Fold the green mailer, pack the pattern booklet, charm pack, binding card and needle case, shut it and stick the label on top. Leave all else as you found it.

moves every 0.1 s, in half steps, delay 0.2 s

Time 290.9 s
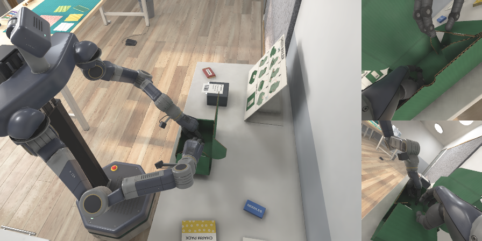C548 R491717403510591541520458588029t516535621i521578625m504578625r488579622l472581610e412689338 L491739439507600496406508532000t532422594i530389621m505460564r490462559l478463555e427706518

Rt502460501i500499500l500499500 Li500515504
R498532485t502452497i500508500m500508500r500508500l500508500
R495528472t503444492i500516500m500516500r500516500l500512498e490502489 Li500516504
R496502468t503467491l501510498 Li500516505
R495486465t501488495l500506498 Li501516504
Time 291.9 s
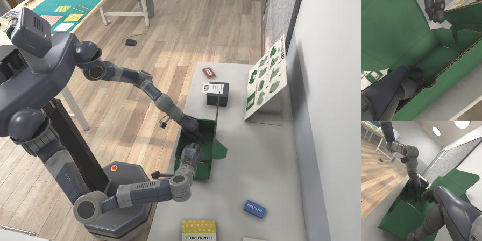C548 R488713390511588547519452586086t516493623i521594625m504594625r488595622l472595607e407689333 L491739439507600496406508532000t532422594i529390621m505460564r490462559l478463555e427706518

R493496457526500495500
R493514457529500493500e486522505
R493528457531500494500e492522508
R496526470522500495500
R499512489
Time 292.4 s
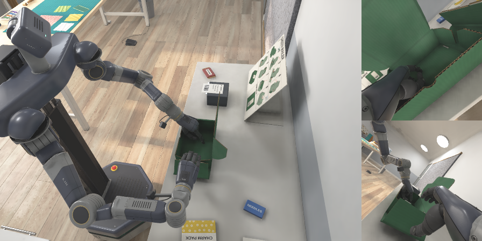C548 R486712378516572568516431570080t514499624i521594625m504594625r488595622l472595607e403695333 L491739439507600496406508532000t532422594i529390621m505460564r490462559l478463555e427706518

hold
hold
R503508505502500501500t501499500i500502500m500502500r500502500l500502499
R504512509t501491499i500508500m500510500r500509500l500508496
R503514511502498501500t500489499i500509500m500512500l500509495
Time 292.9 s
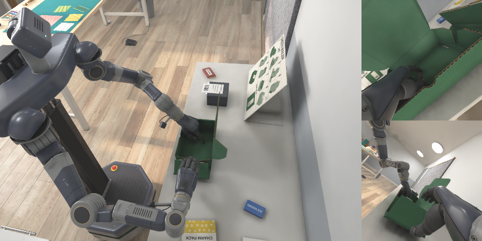C548 R486713377517569570516428567080t514499624i521594625m504594625r488595622l472595607e403696334 L491739439507600496406508532000t532422594i529390621m505460564r490462559l478463555e427706518

R503514511502498499500t500491499r500508499
R503514511502500499500i500504499r500505499
R503514511504500501500r500503500 Li500515505
R506514510
R506514510502500499500
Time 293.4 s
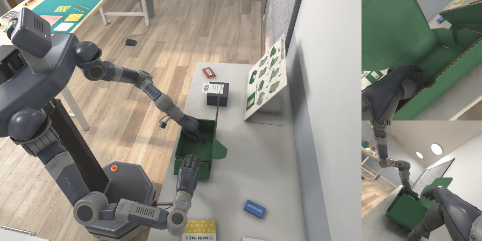C548 R487717381516567573515426565096t515488623i521605624m504606625r488607621l473601604e404697337 L491739439507600496406508532000t532422594i529390621m505460564r490462559l478463555e427706518

R505514512 Li501514504
R504518516 Li501515504
R505524522
R507526529498500501500 Li501513504
R508516531 Li501513503
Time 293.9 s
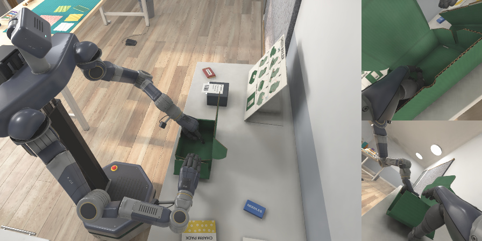C548 R488721385517566573514425564096t515488623i521606624m504606625r488607622l473601604e405699339 L491739439507600496406508532000t532422594i529390622m505460564r490462559l478463555e427706518

R508502533498500501500
R507490529
R504482524498500499500e497496495
R504478524496500499500
R507476527496500501500t500504501
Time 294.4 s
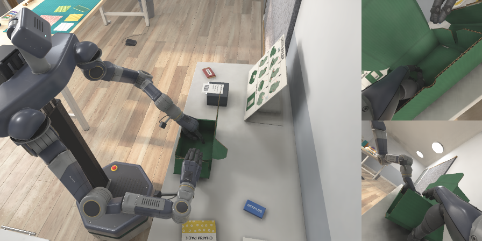C548 R489721393516568572515426566096t515485622i521606624m504606625r488607622l473601604e406700341 L491739439507600496406508532000t532422594i529390621m505460564r490462559l478463555e427706518

R508480531491500502500t500504501
R508486533487500503500 Li501514504
R509490536482502504500
R509494537480502505500
R509498537478500506500t501503501
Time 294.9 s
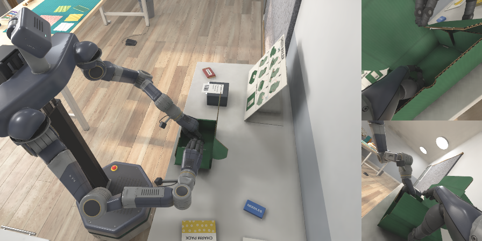C548 R491716401515576564517435574096t515487622i521606624m504606625r488607622l473601604e408697340 L491739439507600496406508532000t532422594i529390621m505460564r490462559l478463555e427706518

R507502535478500505500e521472497
R505502522487500503500t501504501
R502502507
R502502501t501504501
Rt501504501
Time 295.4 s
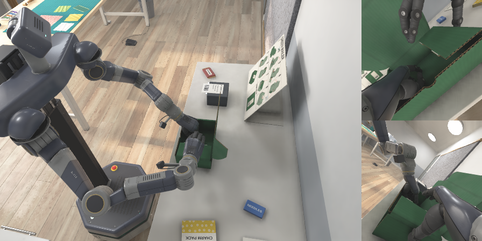C548 R492716408512585551519447583096t515487622i521606624m504606625r488607622l473602604e412692340 L491739439507600496406508533000t532422594i529390621m505460564r490462559l478463555e427706518

Rt501504501
Li501514505
hold
hold
Li502513504
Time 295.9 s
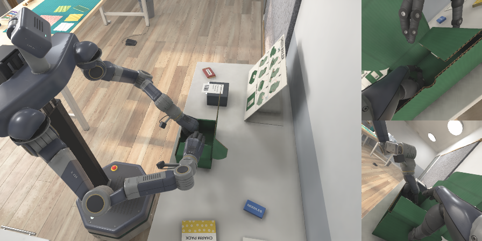C548 R492717408512585552519447583096t515489623i521606624m504606625r488607622l473602604e412692340 L491739439507600496406508532000t532422594i529390622m505460564r490462559l478463555e427706518

Li501515504
hold
Li501514504
Li502513503
Li502512503
Li502513503
hold
hold
hold
Rt501502500 Li501514504
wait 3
Rt501502501
hold
hold
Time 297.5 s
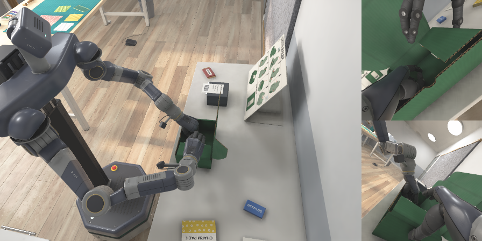C548 R492717408512585552519447583096t515490623i521606624m504606625r488607622l472602603e412692340 L491739439507600496406508532000t532422594i529390621m505460564r490462559l478463555e427706518

hold
R501504498t500507502i500492501m500491500r500492500l500493504
R499504496t500506501i500488501m500488500r500488500l500490505
R499506496i500487500m500488500r500489500l500489505 Li501514505
R501506496t500503501i500488500m500488500r500489500l500489503
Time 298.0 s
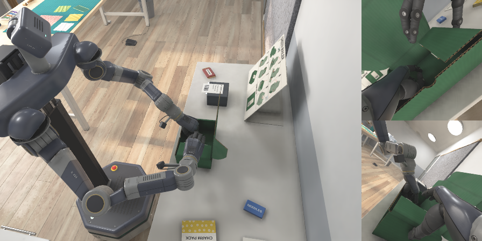C548 R492717407512585552519447583091t515492624i521598625m504599625r488599622l472596607e411692340 L491739439507600496406508532000t532422594i529390621m505460564r490462559l478463555e427706518

R501506496i500487500m500488500r500489500l500490501
R500506494498500501500i500494500m500489500r500489500l500495500 Li501513504
Ri500495500m500495500r500496500l500498500 Li500514504
R502504494t500503500i500499500m500501500r500493500l500497500
R502506494500500500500t500508501i500497500m500501500l500497500
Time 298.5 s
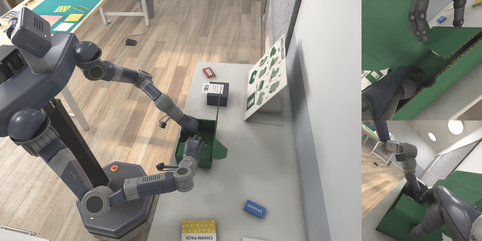C548 R492718406511586551519448583074t515493624i521583625m504582625r488584622l472584609e411692340 L491739439507600496406508532000t532422594i529390622m505460564r490462559l478463555e427706518

R501506496498500499500t500509502i500497500
R501506496496500501500t500508501i500496500m500498500r500497500l500498500 Li501513503
R501504496496500501500t500506501m500498500
R499506496496500501500
R499506496496500501500t500504500i500498500m500498500r500498500l500499500
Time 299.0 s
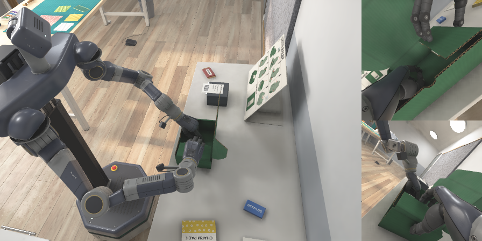C548 R492719405511587548519450585065t515500625i521579625m504583625r488578622l472580609e411692339 L491739439507600496406508533000t532422594i528390621m505460564r490462559l478463555e427706518

R501506496496500501500t500504500l500499500
R501506496495500503500t500504500i500498500m500498500l500499500
R501506496495500503500t500505500i500497500m500498500r500498500l500498500
R501504498496500501500t500505500m500498500l500498500
R501504498i500497500m500498500r500498500l500498500 Li501514504
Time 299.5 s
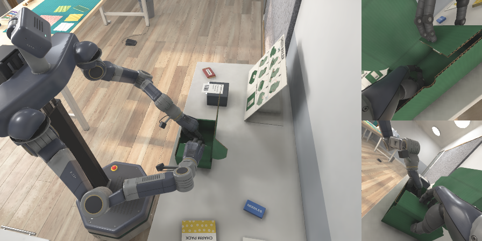C548 R491720403510589544520455587058t515505625i521576625m504580625r488575622l472578609e411691338 L491739439507600496406508533000t532422594i529390621m505460564r490462559l478463555e427706518

Rt500506500i500496500m500497500r500497500l500497500
Rt500507499i500496499m500497499
Rt501509499i500495499m500496499r500497500l500497500 Li502514504
Rt500504500m500496500r500496500l500496500
Rt500505499i500495500m500495500r500494500l500494500
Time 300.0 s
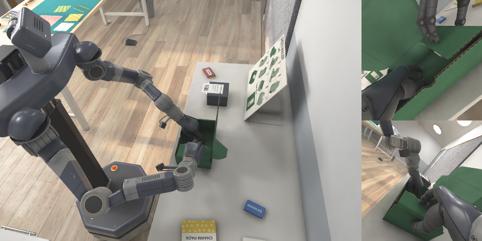C548 R491721403510590543520456587048t515510625i521571625m504575624r488572622l472574609e411691338 L491739439507600496406508533000t532422594i529390621m505460564r490462559l478463555e427706518

Rt500506499i500495500m500495500r500494500l500494500 Li501515505
R501502502493500502500m500496500l500495500
R502506509480500505500t500505500i500497500m500496500r500496500l500496500
R503508511474500505500t500503500r500497500l500497500
R504508509471500507500t500502500 Li501514504
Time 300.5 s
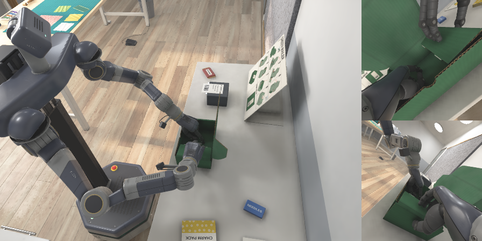C548 R491721403509592539521460589040t515513624i521566625m504569625r488565622l472566609e412690338 L491739439507600496406508532000t532422594i529390622m505460564r490462559l478463555e427706518

R502512507471500507500t500501500e526460505
R503514505471500507500e525460507
R503516505471500507500t500502500i500498500m500498500l500499500e525468515
R501520502471500507500r500499500l500497500e524472519
R502516501480500505500e517476513
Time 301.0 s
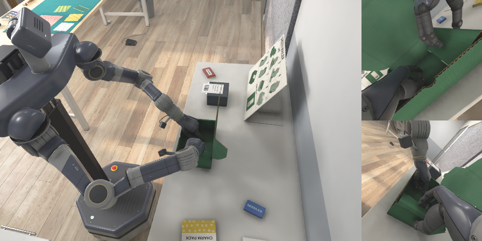C548 R492724404503599513522487597037t515513624i521565625m504567625r488562622l472564609e418680340 L491739439507600496406508532000t532422594i529390622m505460564r490462559l478463555e427706518

R501508498491500502500e509492506 Li501513503
R501504498m500500501e502498501
Rt500501500 Li501514503
Rr500499500 Li501514504
hold
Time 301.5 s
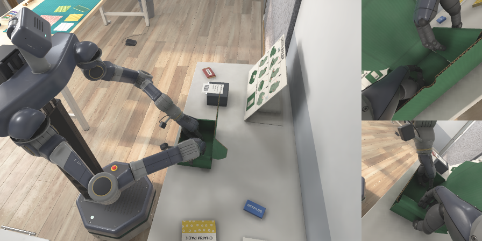C548 R492726404500600500522500597035t515514624i521563625m504565625r488562622l472561609e422676342 L491739439507600496406508532000t532422594i529390621m505460564r490462559l478463555e427706518

R501506496t501510499i500496499m500498499r500498499 Li501515504
R502510492
R503514490498500501500t501511499i500494499m500496499r500498499l501498500 Li500516505
R503516490t500509499i500493499m500496499l501497500
R503516490498500501500t500508499i499492499m500496500r500498499l500497500
R503516488t500509499i499492499m500496500r500499500l500497500
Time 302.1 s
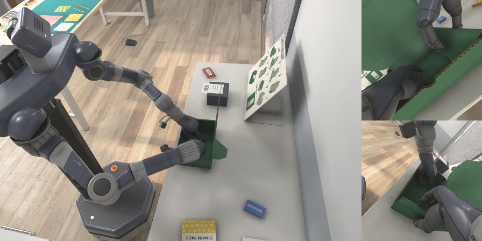C548 R492728403500600499522501598025t516521624i521560624m504562624r488560621l472560609e421676342 L491739439507600496406508532000t532422594i529390621m505460564r490462559l478463555e427706518

R503516490498500499500t500509499i499492499m500496500l500497500
R501516488t500510498i500490497m500495499l500496500
R502518484498500501500t499511498i500489496m500495499
R503520482t500512497i499488495r500499500 Li500517505
R501520482t499513497i499487495m500494498l501498499
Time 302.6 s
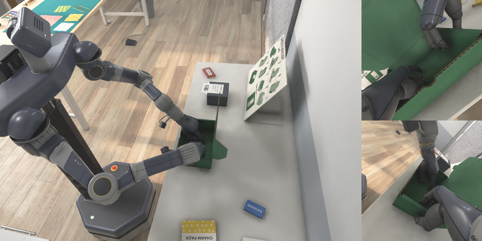C548 R492730402500600499522501598016t516527623i521557625m504558625r488559621l472555609e421677343 L491739439507600496406508533000t532422594i529389621m505460564r490462559l478463555e427706518

R502520478t501515496i499489496m500495498
R502522476t501516496r500498499 Li499518505
R500522475t501516495i499488496m500494498l500499500 Li499519505
Rt501517495 Li498519505
Rt501518495i499486495 Li498520505
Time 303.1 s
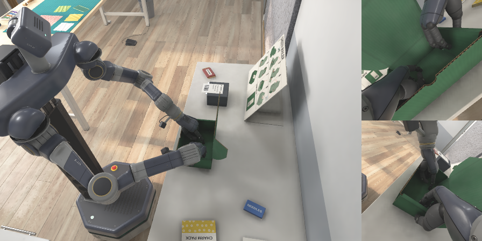C548 R492730401500600499521501598015t516528623i521557625m504558625r488558621l472555609e421677342 L491739439507600496406508533000t532422594i530388621m505460564r490462559l478463555e427706518

hold
R501520480t502519494i499484494m500492497l501497499
Rt502520493 Li498521506
Rt502521492i500483493m501491496 Li497521506
hold
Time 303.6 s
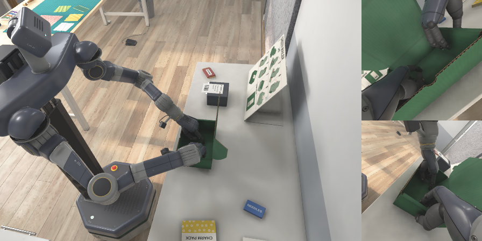C548 R492730401500600499521501598014t516529623i520558626m503559625r487559621l472555610e421677342 L491739439507600496406508533000t532422594i530389621m505460564r490462559l478463555e427706518

Rt502523492i499482493
Rt502523491m500491496
Rt502524490i498482492
Rt502525490i499481492m500490496r500497499
R501516480 Li498521505
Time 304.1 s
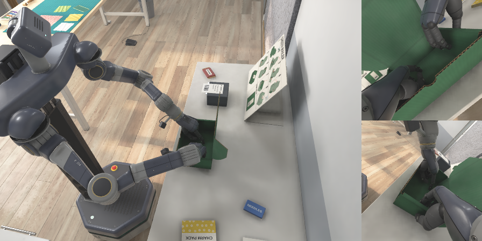C548 R492730401500600499521501598013t516530623i520558625m504558625r487559621l472555610e421677342 L491739439507600496406508533000t532422594i529389621m505460564r490462559l478463555e427706518

R503512482 Li498522505
R505510483
R504506485 Li497522505
R504502485
R503496488 Li497522505
